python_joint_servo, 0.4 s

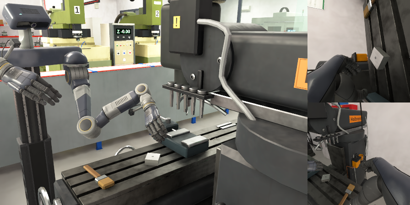R joints 30 75 -38 101 72 -85 51, 498 -31 1420, -4 63 -78, 96 25 15, 96, tips 15 -12 123, 21 106 124, 4 106 125, -13 107 122, -28 104 102. L joints -4 47 57 96 9 -97 -114, 554 406 1185, 53 39 -76, -63 78 -4, 46, tips 15 -16 125, 21 -78 126, 4 -78 126, -12 -78 122, -28 -80 109. Torso joints 788. Camera 1372 -223 1633, -78 56 -27, 58 81 0
right.servo_j([0.520, 1.305, -0.661, 1.770, 1.253, -1.488, 0.894])
right.gripper.move(0.096)
right.move_thumb(0.015, -0.012, 0.123)
right.move_index(0.021, 0.106, 0.124)
right.move_middle(0.004, 0.106, 0.125)
right.move_ring(-0.013, 0.107, 0.122)
right.move_little(-0.028, 0.104, 0.102)
left.servo_j([-0.071, 0.821, 0.998, 1.679, 0.163, -1.694, -1.991])
left.gripper.move(0.046)
left.move_thumb(0.015, -0.016, 0.125)
left.move_index(0.021, -0.078, 0.126)
left.move_middle(0.004, -0.078, 0.126)
left.move_ring(-0.012, -0.078, 0.122)
left.move_little(-0.028, -0.080, 0.109)
torso.move(0.788)

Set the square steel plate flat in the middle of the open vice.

left.servo_j([-0.240, 0.722, 1.026, 1.748, 0.154, -1.554, -1.880])
left.gripper.move(0.096)
left.move_thumb(0.016, 0.012, 0.123)
left.move_index(0.021, -0.102, 0.125)
left.move_middle(0.004, -0.105, 0.125)
left.move_ring(-0.012, -0.104, 0.122)
left.move_little(-0.028, -0.102, 0.103)
